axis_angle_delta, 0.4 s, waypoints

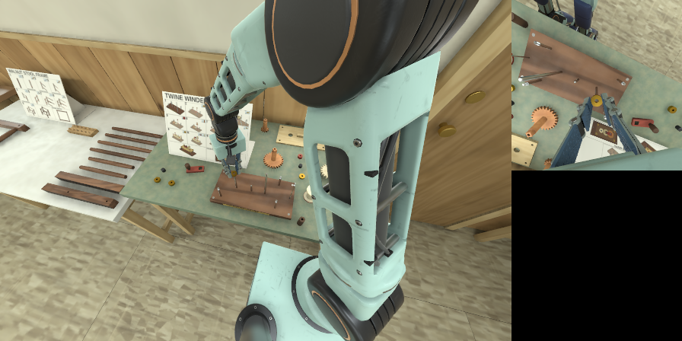R 323 338 154, 0 0 -100, -68 74 0, 23. Base. Camera -11 154 691, 55 16 -82, 27 -96 0

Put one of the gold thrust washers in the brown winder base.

position: 0.0 0.0 -5.6; gripper: 0.0
